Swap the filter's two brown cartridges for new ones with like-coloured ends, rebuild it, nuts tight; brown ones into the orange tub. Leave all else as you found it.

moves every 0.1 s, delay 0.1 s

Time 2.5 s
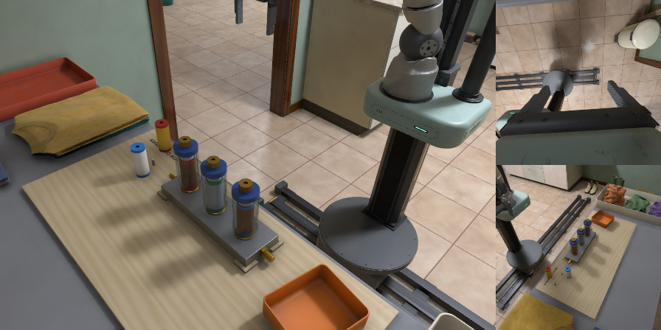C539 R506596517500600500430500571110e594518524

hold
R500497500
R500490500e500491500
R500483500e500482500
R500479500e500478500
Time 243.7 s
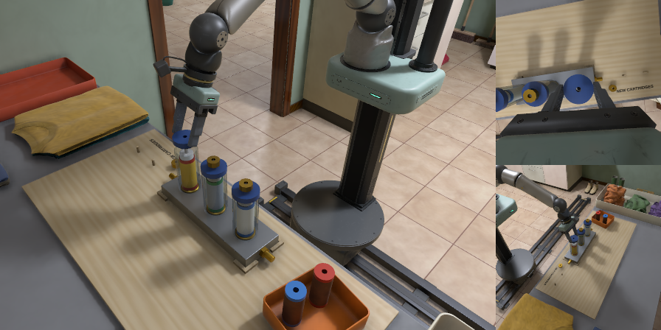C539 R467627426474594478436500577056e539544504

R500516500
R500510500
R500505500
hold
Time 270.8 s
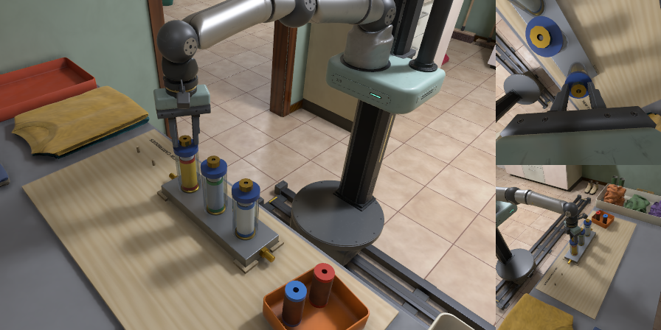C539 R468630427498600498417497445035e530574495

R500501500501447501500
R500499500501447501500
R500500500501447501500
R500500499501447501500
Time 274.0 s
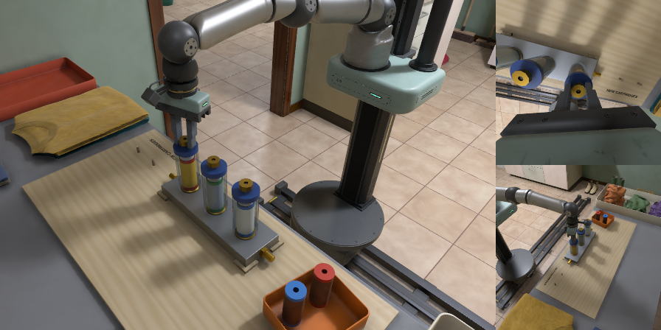C539 R468630427497600498422499562025e531573494

R501501501498553498500
R501501501498553498500
R501501500498553498500
R501500500498553498500
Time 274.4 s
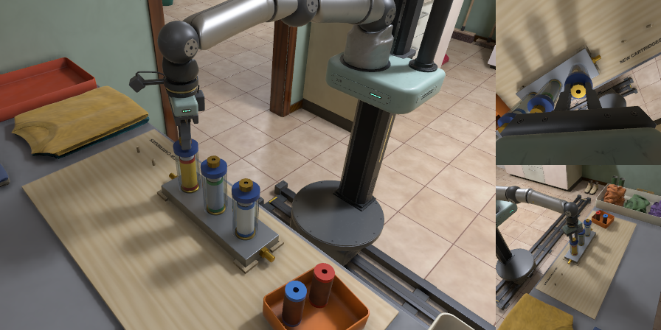C539 R467631427497600499491501600025e532574493

R501500500498552498500
R501500500498553499500
R501500500497553499500
R501500500497553499500
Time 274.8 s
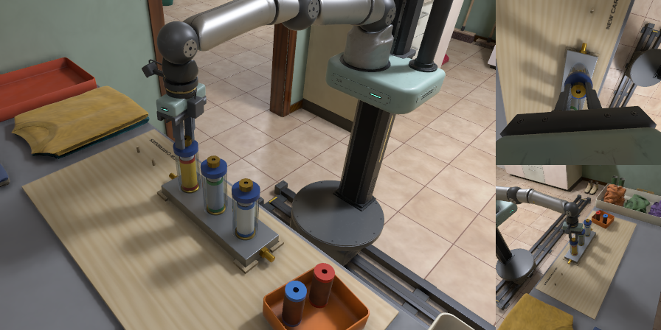C539 R468631427497600500565502576025e532574492

R501500499497553499500
R501500499498553499500
R501500499498553499500
R501500499498552499500
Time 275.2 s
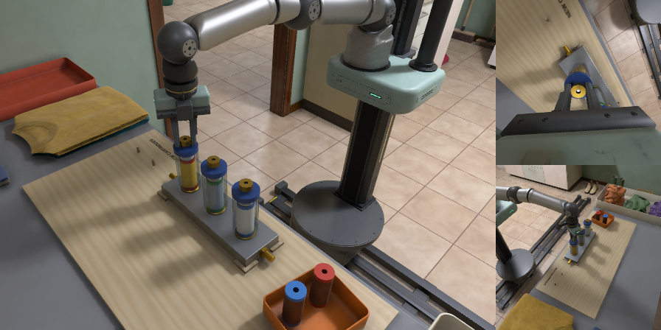C539 R468631427498600499600502506025e533575492

R500500499498541499510
R500500499499520500500
hold
hold
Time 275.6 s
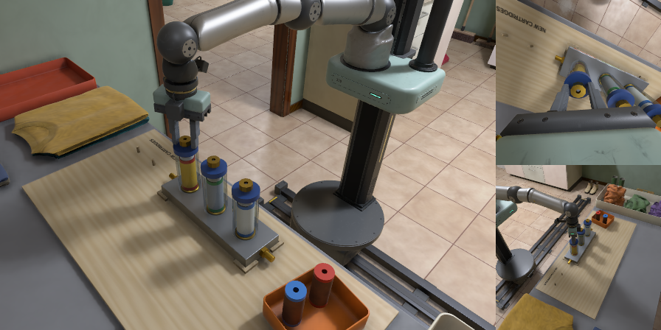C539 R468631427498600499595502469035e533574491

R500500500500487500500
R500501500500466500500
R500500500501452500500
R500500500501448501500
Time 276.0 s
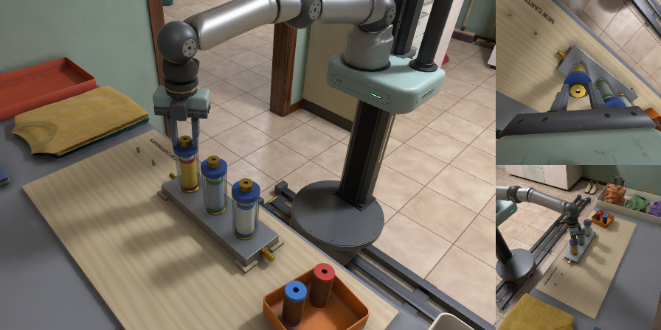C539 R468631427498600499599502512035e533575492

R500501500501448501500
R500499501501447501500
R500501500501447501500
R500500500501448501500
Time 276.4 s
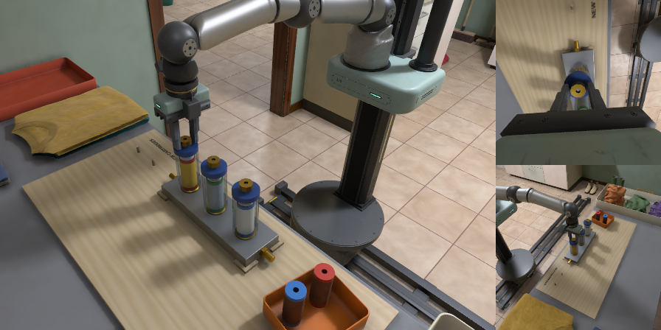C539 R468631427498600498560503580035e532573493

R500499500501447501500
R500500500501447501500
R500500500501447501500
R500500500502447501500e497505503
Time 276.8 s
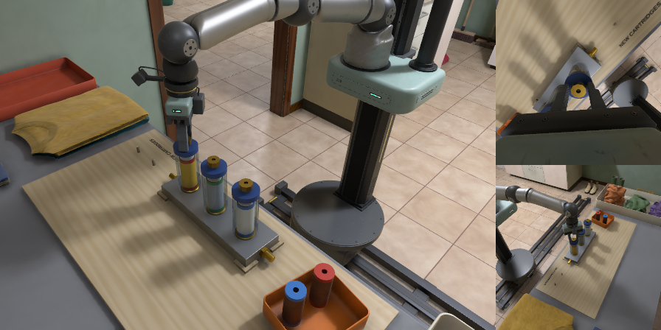C539 R468631427498600498485502599035e532573493

R500500500502447501500
R499500501501448501500
R500500500501447501500
R500500500501447501500
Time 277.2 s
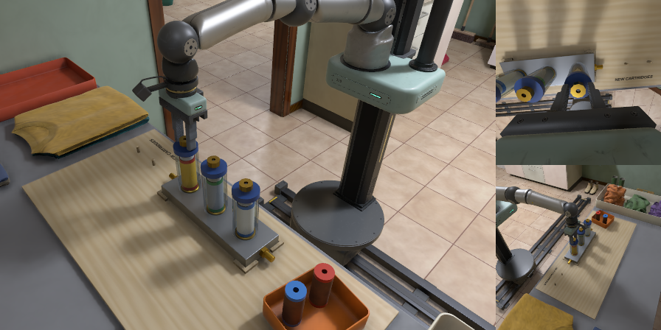C539 R468630427498600498418499557035e531573494

R500501500501448501500
R500500500501447501500
R500500500501447501500
R500500500501447501500
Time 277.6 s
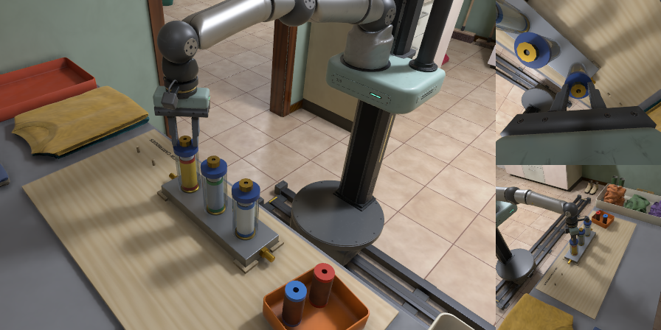C539 R468631427498600498404498472035e530573495

R500499500501447501500
R501500499501447501500
R501501499501448501500
R500499501501448501500
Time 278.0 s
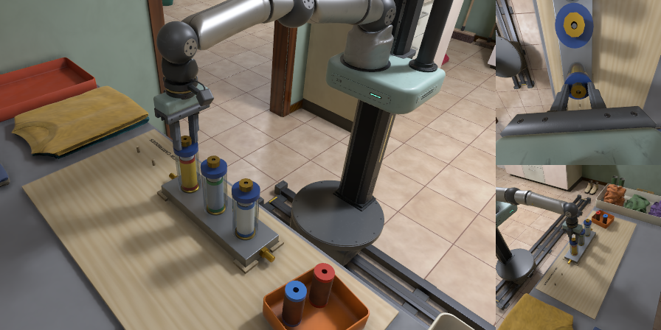C539 R468631427499600498445497417035e530574495

R500500500501447501500
R499500500501447502500
R500500500501447502500
R500500500501447501500
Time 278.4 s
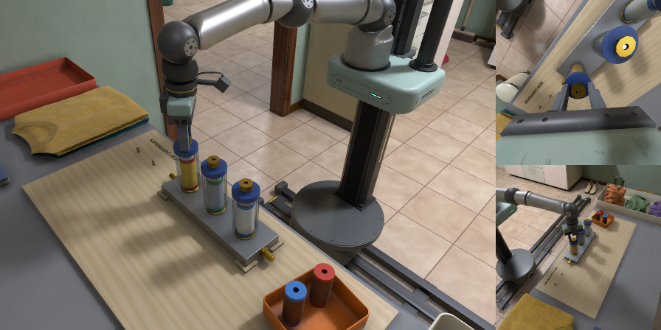C539 R468631427498600498522498402035e529574496

R500500500501459500500
R499501500500481500500
R500500500500495500500
hold
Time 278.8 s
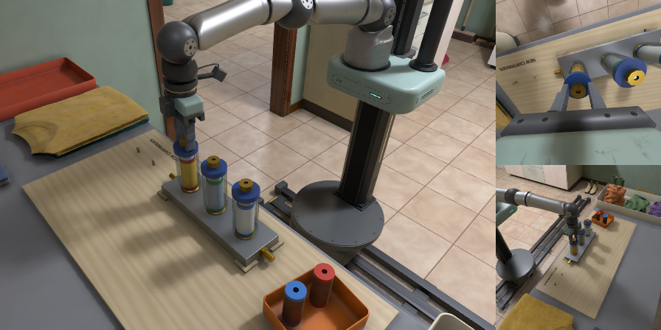C539 R468631427499600498557499418035e529575495

hold
R500501500500501500481
hold
R500500500
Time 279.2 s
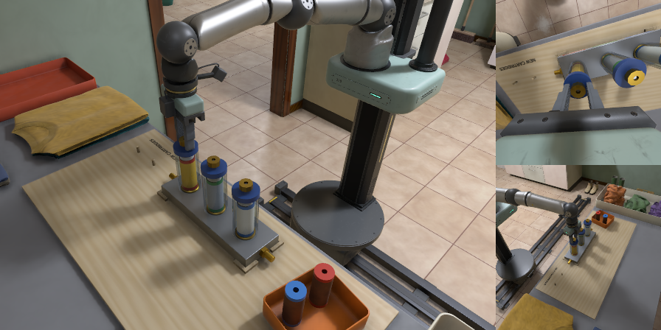C539 R468631427499600498556499417025e529576495

hold
R500500500500512500500
R500500500499533500500
R500500500499547499500
